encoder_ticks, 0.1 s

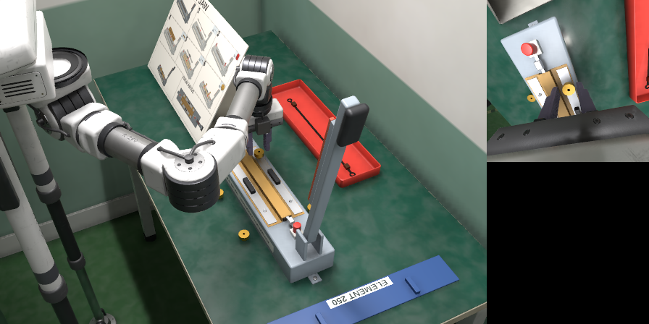R joints 61 92 -91 122 -88 88 148, 650 1 94, 0 0 -100, 100 6 0, 33. Torso joints 583. Base. Camera 359 -1028 1055, 17 71 -69, 96 -27 -3
2743,3100,1017,3439,1045,3049,3730,33,583,0,0,2048

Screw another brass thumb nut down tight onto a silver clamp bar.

2771,3112,1043,3451,1069,3064,3582,33,583,0,0,2048
